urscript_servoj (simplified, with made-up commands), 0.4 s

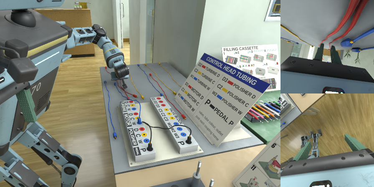R joints 160 85 -95 130 -61 115 -128, 299 -381 311, 0 0 -100, 0 -100 0, 110. L joints 117 74 -129 118 52 -109 -18, 300 555 22, -29 77 -57, -94 -35 0, 23. Torso joints 406. Base. Camera 545 -605 525, -7 88 -47, 100 8 1
right: servoj([2.7854, 1.4769, -1.6664, 2.2737, -1.0651, 2.0016, -2.2339])
right: rq_move(0)
left: servoj([2.0472, 1.2967, -2.2575, 2.0539, 0.9103, -1.9045, -0.3088])
left: rq_move(201)
set_torso([0.406])
set_base([0.000, 0.000, 0.0000])

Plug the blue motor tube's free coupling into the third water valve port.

right: servoj([2.7849, 1.4771, -1.6668, 2.2733, -1.0659, 2.0016, -2.2347])
left: servoj([2.0703, 1.2293, -2.2137, 2.1253, 1.0158, -2.0010, -0.2236])
set_base([0.000, 0.000, 0.0001])
